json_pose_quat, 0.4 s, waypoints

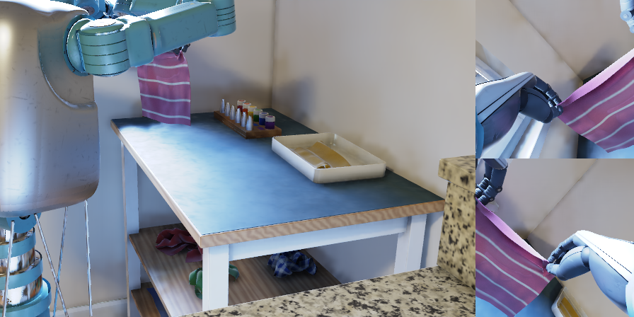R 588 -75 275, 41 -11 -90, 87 -23 43, 0, tips 16 42 123, 21 57 124, 4 58 125. L 651 108 268, 42 -8 -91, -89 17 -42, 1, tips 16 -42 122, 21 -57 124, 5 -58 124. Base. Camera -847 -1025 508, 84 44 -31, 47 -88 2
{"right": {"position": [0.588, -0.075, 0.275], "rotation": [0.175, 0.774, 0.593, 0.133], "gripper": 0.000, "thumb": [0.016, 0.042, 0.123], "index": [0.021, 0.057, 0.124], "middle": [0.004, 0.058, 0.125]}, "left": {"position": [0.651, 0.108, 0.268], "rotation": [0.138, -0.621, 0.753, -0.167], "gripper": 0.001, "thumb": [0.016, -0.042, 0.122], "index": [0.021, -0.057, 0.124], "middle": [0.005, -0.058, 0.124]}, "base": [0.000, 0.000, 0.000]}

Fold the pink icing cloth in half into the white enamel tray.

{"right": {"position": [0.583, -0.091, 0.291], "rotation": [0.174, 0.735, 0.638, 0.153], "thumb": [0.016, 0.045, 0.121], "index": [0.021, 0.054, 0.123], "middle": [0.004, 0.056, 0.124]}, "left": {"position": [0.621, 0.097, 0.285], "rotation": [0.157, -0.668, 0.709, -0.166], "gripper": 0.000, "thumb": [0.016, -0.044, 0.121], "index": [0.021, -0.054, 0.123], "middle": [0.004, -0.058, 0.124]}}
